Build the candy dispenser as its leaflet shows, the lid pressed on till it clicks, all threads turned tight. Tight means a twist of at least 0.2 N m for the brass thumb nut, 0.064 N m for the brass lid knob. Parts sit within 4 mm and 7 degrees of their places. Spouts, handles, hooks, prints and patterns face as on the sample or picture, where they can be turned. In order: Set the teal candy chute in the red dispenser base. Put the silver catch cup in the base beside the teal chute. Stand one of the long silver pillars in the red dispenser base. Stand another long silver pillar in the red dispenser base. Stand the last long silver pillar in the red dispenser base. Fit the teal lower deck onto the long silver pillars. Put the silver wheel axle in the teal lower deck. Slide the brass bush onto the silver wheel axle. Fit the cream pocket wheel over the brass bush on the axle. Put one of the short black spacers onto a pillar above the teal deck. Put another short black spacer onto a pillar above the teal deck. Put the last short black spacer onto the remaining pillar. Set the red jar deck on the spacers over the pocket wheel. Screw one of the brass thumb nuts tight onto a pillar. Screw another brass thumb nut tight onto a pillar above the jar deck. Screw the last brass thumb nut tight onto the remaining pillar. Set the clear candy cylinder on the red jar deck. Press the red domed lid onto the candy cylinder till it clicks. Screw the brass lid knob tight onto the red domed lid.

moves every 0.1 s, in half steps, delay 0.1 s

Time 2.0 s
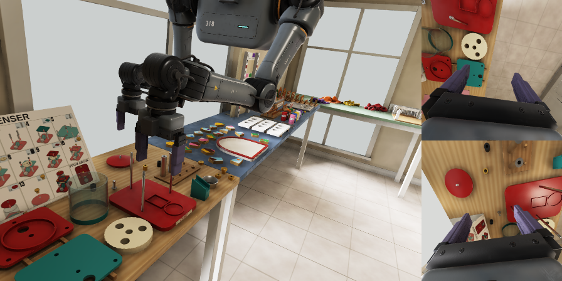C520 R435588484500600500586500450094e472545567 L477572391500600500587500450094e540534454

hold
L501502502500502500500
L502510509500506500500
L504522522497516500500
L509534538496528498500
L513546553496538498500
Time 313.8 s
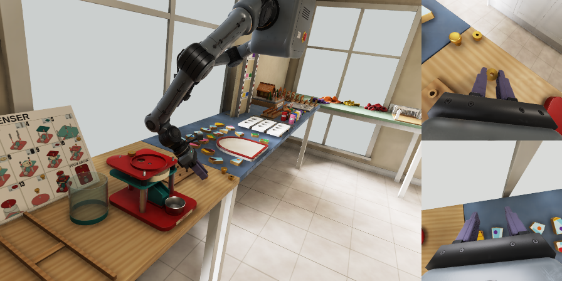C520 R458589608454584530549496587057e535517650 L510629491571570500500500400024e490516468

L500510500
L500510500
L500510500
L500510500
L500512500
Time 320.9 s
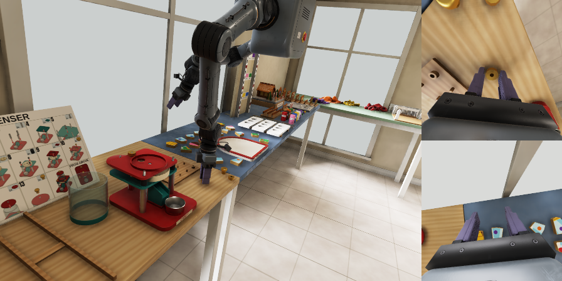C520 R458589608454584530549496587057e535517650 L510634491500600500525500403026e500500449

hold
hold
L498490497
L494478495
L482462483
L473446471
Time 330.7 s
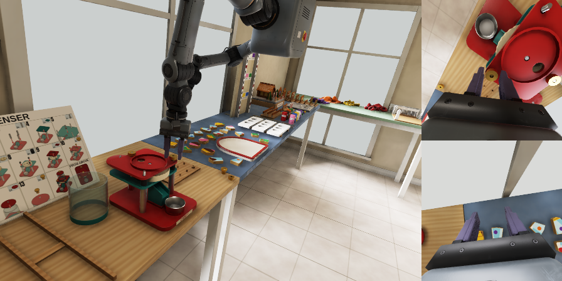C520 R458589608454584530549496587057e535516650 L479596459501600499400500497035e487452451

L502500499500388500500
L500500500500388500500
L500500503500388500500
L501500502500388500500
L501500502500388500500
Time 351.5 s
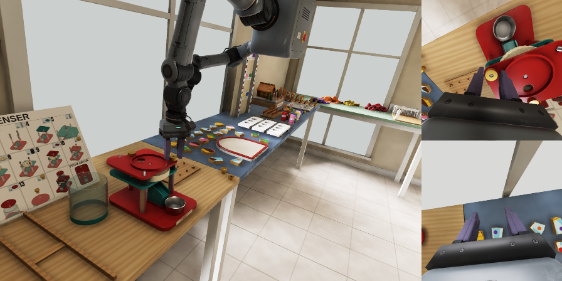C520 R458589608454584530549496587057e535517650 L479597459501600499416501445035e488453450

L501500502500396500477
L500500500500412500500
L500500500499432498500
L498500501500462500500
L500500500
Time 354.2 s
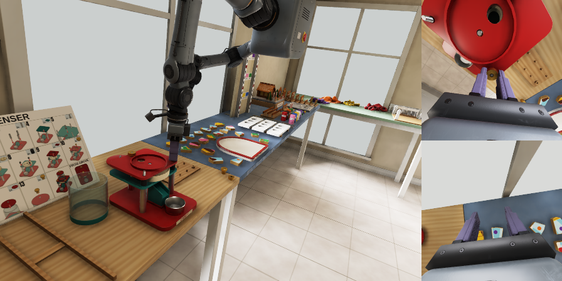C520 R458589608454584530549496587057e535517650 L479597459499600500504500600024e483452454

L497500500500608500500
L497500500500606500500
L498500501500606500500
L498500501500608500500e482500516
L498500501500608500500
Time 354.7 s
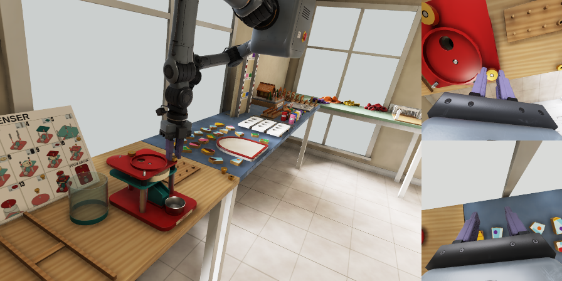C520 R458589608454584530549496587057e535517650 L479597459499600501586501551024e480451457

L500500500500500500511
hold
hold
hold
hold
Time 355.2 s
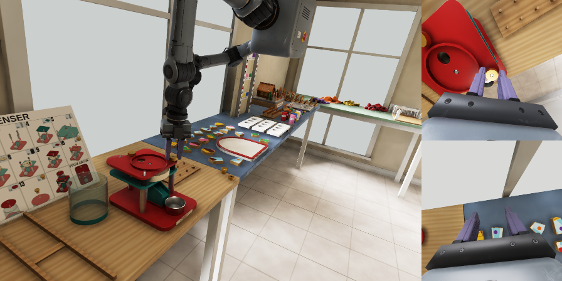C520 R458589608454584530549496587057e535517650 L479597459499600501594501533035e479451458

L500500500500504500500
L500500500500520500500
L500500500500536500500
L501500502500544500500
L501500502500542500500
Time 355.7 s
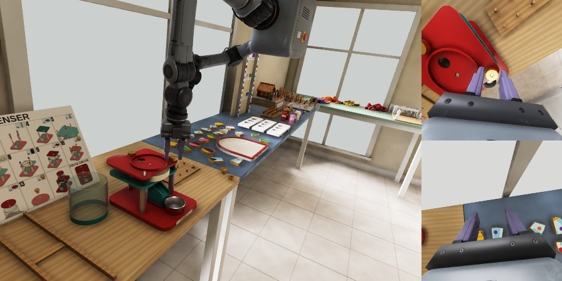C520 R458589608454584530549496587057e535517650 L479597459499600501598501519035e478451458

L500500500500526500500
hold
hold
L500500500500500500500
L500500500500500500504
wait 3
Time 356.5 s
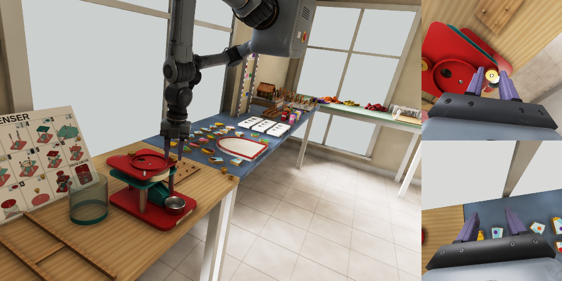C520 R458589608454584530549496587057e535517650 L479597459499600501600501499035e477452459

hold
hold
hold
L500500500500476500500
L500500500500448500500
L500498500500424500500
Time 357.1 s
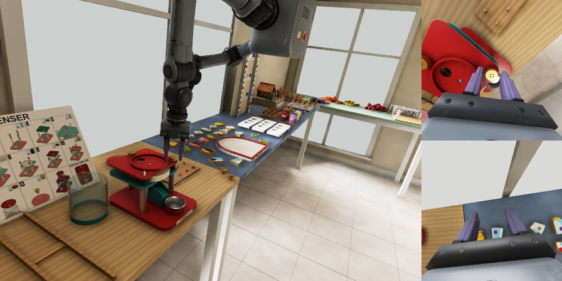C520 R458589608454584530549496587057e535517650 L479597459499600501600501506039e478452459

L500498500500408500500
L502500499500402500500e508500494
L500500500500402500500
L499500498500402500500
L499500498500404500473
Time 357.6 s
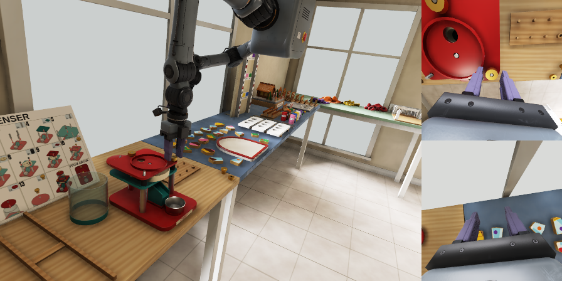C520 R458589608454584530549496587057e535517650 L479597459499600500562500578039e481451456

L500500497498418501500
L500500500498436501500
L501500502500464500500
hold
hold
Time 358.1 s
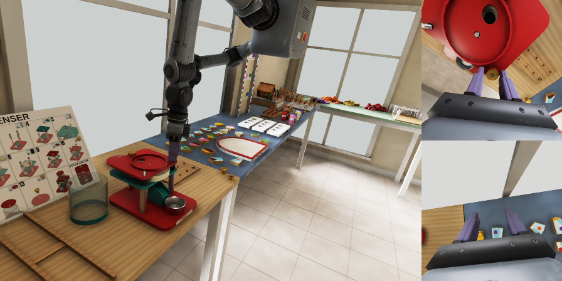C520 R458589608454584530549496587057e535517650 L479597459499600499501501600028e483452454

L499500498500500500500
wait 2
L499500498500526500500
L499500498500556500500
L502500499500580500500
L502500499500590500500
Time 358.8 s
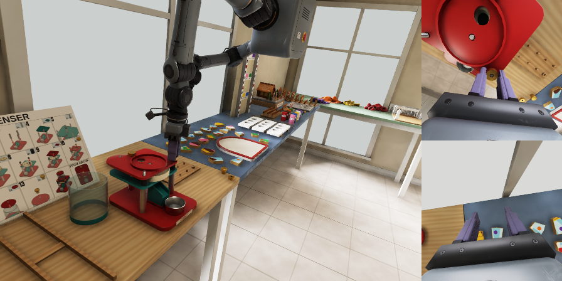C520 R458589608454584530549496587057e535517650 L479597459499600500520500598026e483451454

L500500497500572500500
L500500500500500500500
hold
hold
hold
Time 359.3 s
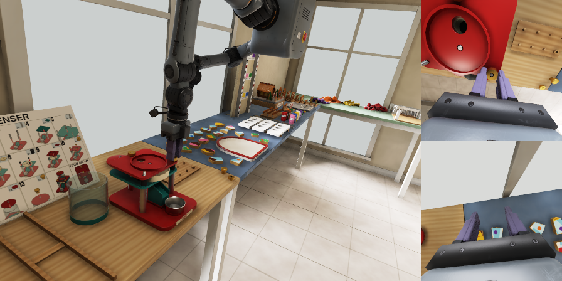C520 R458589608454584530549496587057e535517650 L479597459499600501551500586024e482451455

hold
L500500500500504500500
L500500500500520500500
L500500500500536500500
L500500500500490500500
hold
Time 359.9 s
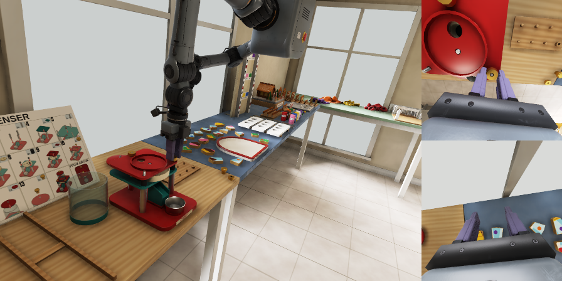C520 R458589608454584530549496587057e535517650 L479597459499600501560500580025e482451455

hold
hold
hold
L500500500500500500515
hold
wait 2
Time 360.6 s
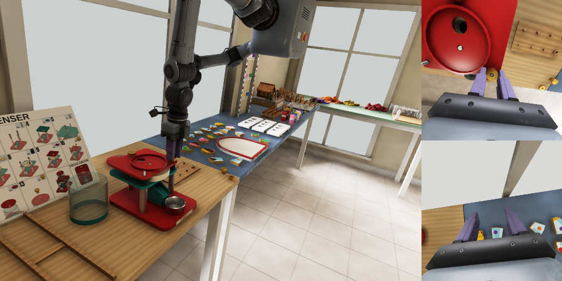C520 R458589608454584530549496587057e535517650 L479597459499600501551500586034e482451455

hold
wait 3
L500490500
L500478500
L500460500
L500442500
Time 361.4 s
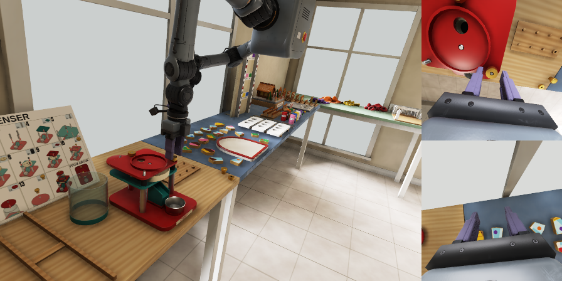C520 R458589608454584530549496587057e535517650 L479595459499600500551500586039e482449456

L499420498
L500410500500500500505
L500418500
L500434500
L500454500
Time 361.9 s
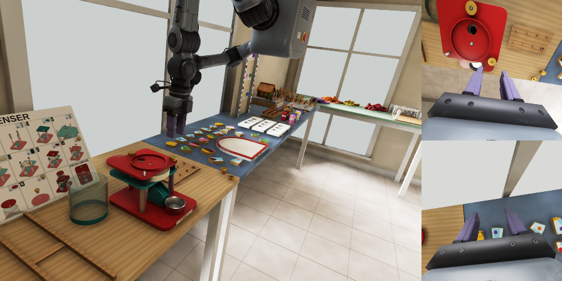C520 R458589608454584530549496587057e535517650 L479574459498600500551501586040e481429467

L500472500e500476520
L503488500
hold
hold
hold
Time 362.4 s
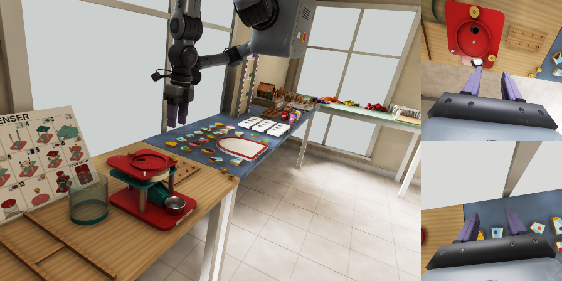C520 R458589608454584530549496587057e535517650 L479567459499600501551500586044e481422471

hold
L502506499500498500500
L506514501501492502500
L511524502501488502500
L517534502501484504500
L522544503501480504500
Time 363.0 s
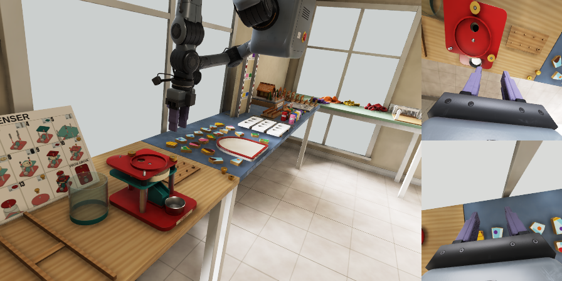C520 R458589608454584530549496587057e535517650 L481571459498600501545500589044e481425469

L529554505502476503500
L534560509502472503500e517560449
L541566514502470503500e523568447
L547572522502468503500e521578451
L555576529501466502500e522588456
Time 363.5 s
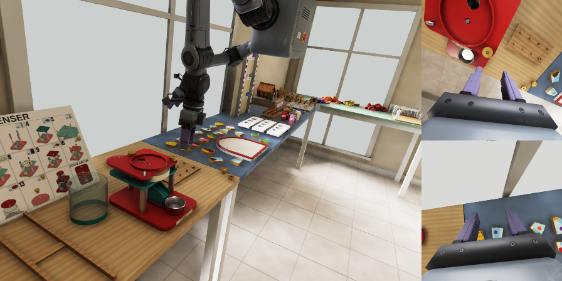C520 R458589608454584530549496587057e535517650 L490587461494600502521499598044e485440456

L561578537501464502500
L567578545501464502500
L570574552502466499500
L570568559500466497500
L571564564500468497500
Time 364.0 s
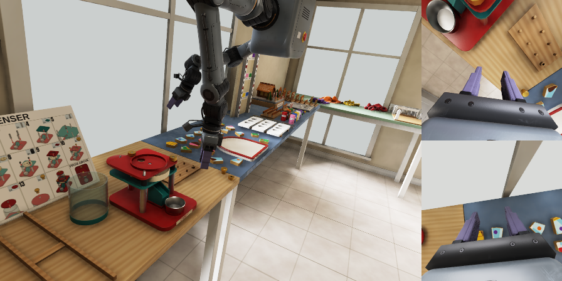C520 R458589608454584530549496587057e535517650 L508608473493600501488498599044e491466446

L572558568502470496500
L571550569501472494500e531590504
L565542569499476496500e526584511
L558534569499480496500e524576515
L554526562499482496500e525564513
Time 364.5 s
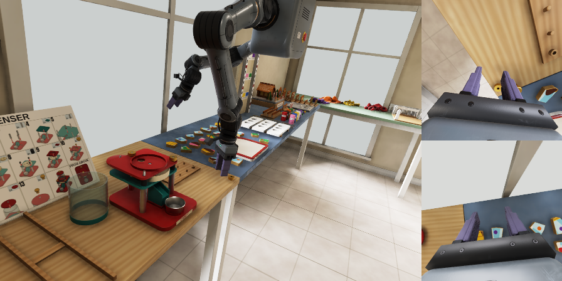C520 R458589608454584530549496587057e535517650 L527623492497600500462499592044e501492446

L544520554500484497500e521556517
L536516543500488497500
L525510533500492497500
L517504522500494497500
L508502511
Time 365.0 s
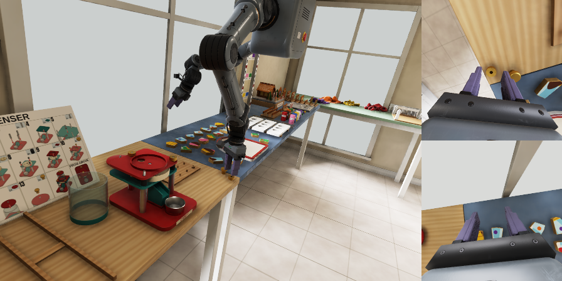C520 R458589608454584530549496587057e535517650 L537627504500600500451500587044e506506450

hold
hold
hold
L503506500
L504512502
L506522501
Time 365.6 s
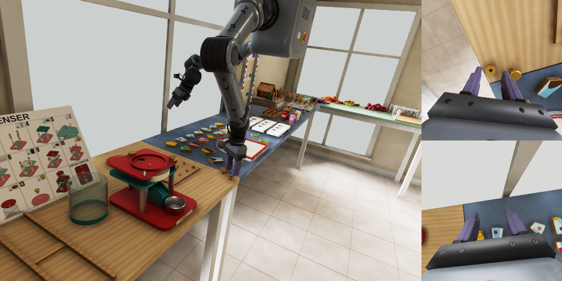C520 R458589608454584530549496587057e535517650 L538628505500600500451500587044e507508450

L503530500
L504526502
L501516502
L500508500
hold
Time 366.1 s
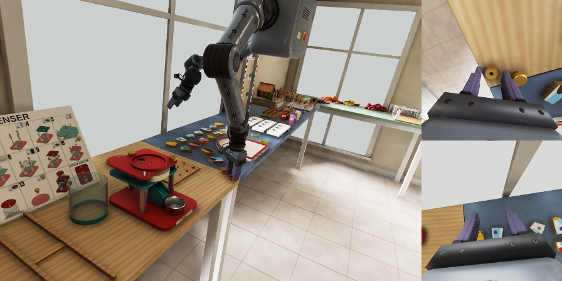C520 R458589608454584530549496587057e535517650 L539634505500600500451500587044e509512452

hold
L500500500500500500470
hold
hold
hold
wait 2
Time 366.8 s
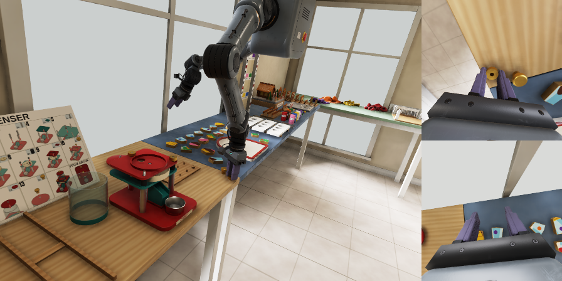C520 R458589608454584530549496587057e535517650 L539634505500600500451500587026e509512452

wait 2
L500490500
L500476500
L499456498
L499438498
L493420490500496500500
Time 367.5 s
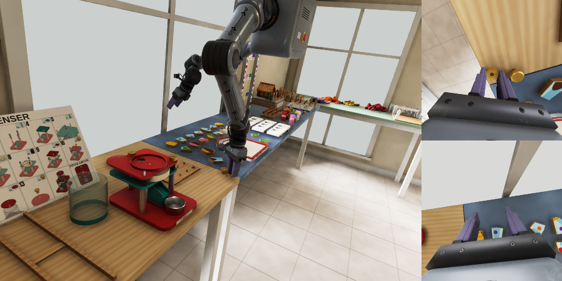C520 R458589608454584530549496587057e535517650 L539629505500600500451500587026e508509450

L483410481498490501500
L462420464501482502500
L446436446501474502500
L433452433500468500500
L428466429500464500500
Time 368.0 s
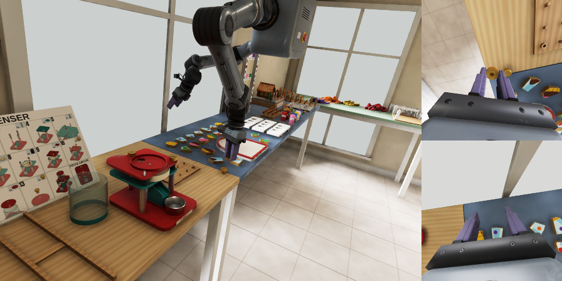C520 R458589608454584530549496587057e535517650 L532608497499600500440499580026e499487445

L427474427500464500500
L427476425500464500500
L427476425500464500500
L426478426500464500500
L426478426500464500500
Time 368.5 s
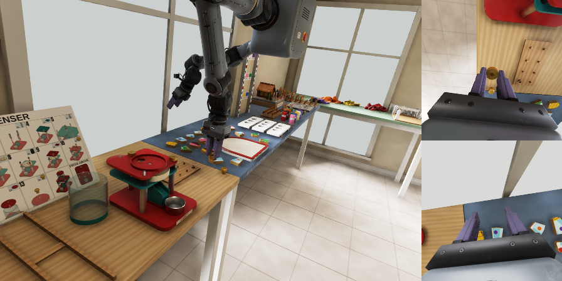C520 R458589608454584530549496587057e535517650 L512600477500600500416499555026e491462447

L427476425499464498500
L426476426500464500500
L426476426500464500500
L429478426500464500500
L429478426500464500500
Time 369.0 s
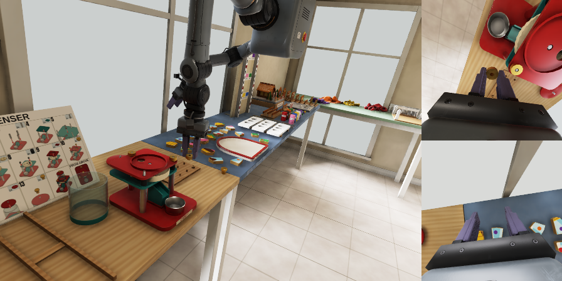C520 R458589608454584530549496587057e535517650 L491593457500600500403500523026e490448450

L427476425500464500500
L427476425500464500500
L427478427498466501500
L432482431498468501500
L445496444500472500500
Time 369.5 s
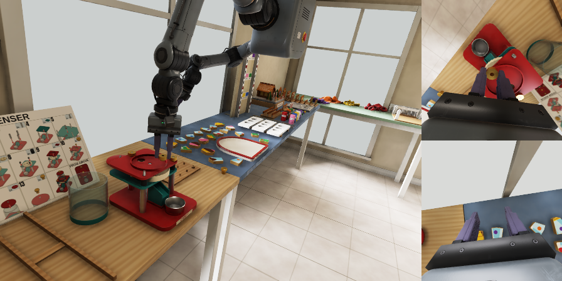C520 R458589608454584530549496587057e535517650 L471587437500600500401500489026e491445450

L461514459500480500500
L480522480498490501500
L494522495
hold
L500504500
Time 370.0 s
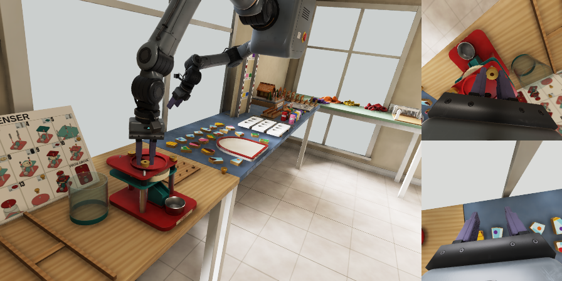C520 R458589608454584530549496587057e535517650 L461590428500600500404500473026e491452448

hold
hold
L503500500502500499500
hold
L500500500
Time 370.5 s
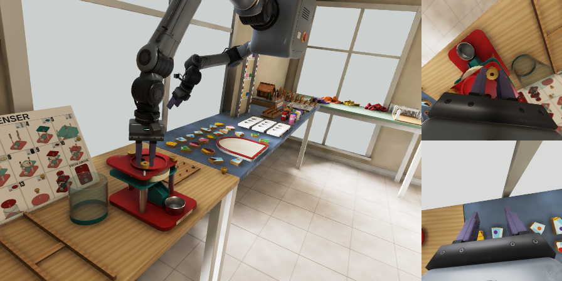C520 R458589608454584530549496587057e535517650 L461590428500600500404500474026e491452448

hold
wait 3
L498504501
L497508502
L497508502
L497506502
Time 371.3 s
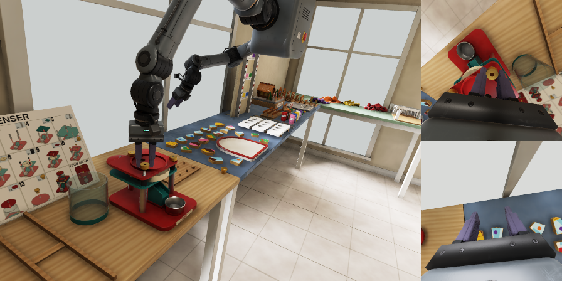C520 R458589608454584530549496587057e535517650 L461592428500600501404500474026e491453448

L498506504
L500508503
L500508500
L500508500
L500508500
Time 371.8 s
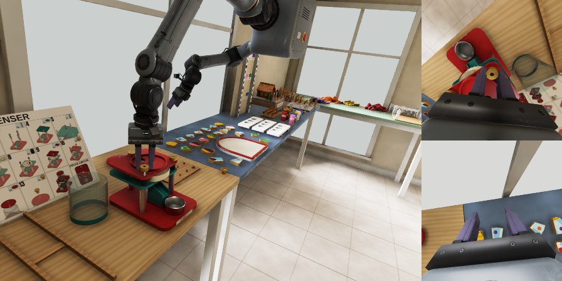C520 R458589608454584530549496587057e535517650 L461594428500600500404500474026e491455448

L500508500
L500508500
L500508500
L500508500
L499506498
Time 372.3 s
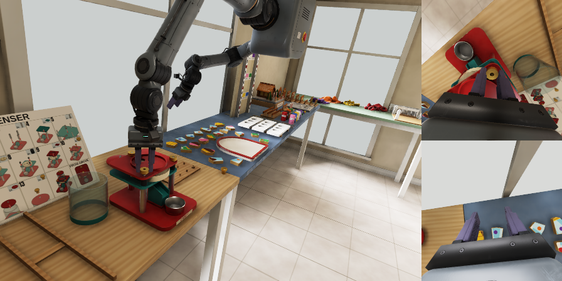C520 R458589608454584530549496587057e535517650 L461596429500600501404500474026e491458447

L500500500
hold
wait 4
L500500500500526500500
L502500499500556500500
L502500499498582501500
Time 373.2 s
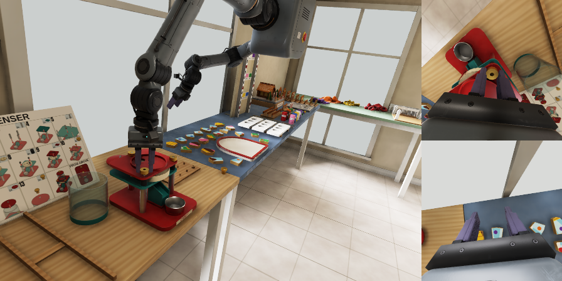C520 R458589608454584530549496587057e535517650 L461596429500600501402500481026e491458447

L502500499498598501500
L500500497500604500500
L500500497500606500500
L500500497500606500500
L499500496500606500500
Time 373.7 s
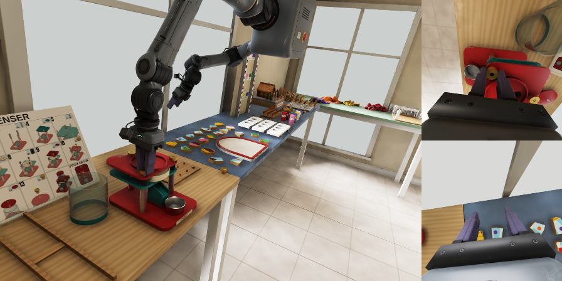C520 R458589608454584530549496587057e535517650 L461596429500600500424500565026e489457449

L499500496498606501500
L499500496498606501500
L498500497499604498500
L498500497499606498500
L496500495498606501500
